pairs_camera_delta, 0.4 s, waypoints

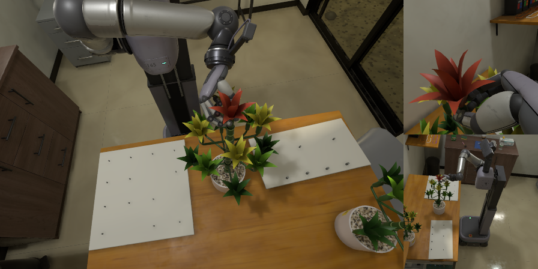R 60 -32 431, 54 83 14, -83 55 -11, 6, tips 15 29 104, 21 46 105, 5 49 105, -9 37 47. Base. Camera 807, -9 -47 -88

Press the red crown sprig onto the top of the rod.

position x=+1 y=+5 z=+6 rotation rx=+0.8 ry=-0.4 rz=+0.1 grip=-6 thumb thumb_x=+0 thumb_y=+19 thumb_z=-7 index index_x=-3 index_y=-8 index_z=-3 middle middle_x=+0 middle_y=-9 middle_z=-4 ring ring_x=+0 ring_y=-1 ring_z=+0 | base forward=+0 left=+0 turn_left=+0.0
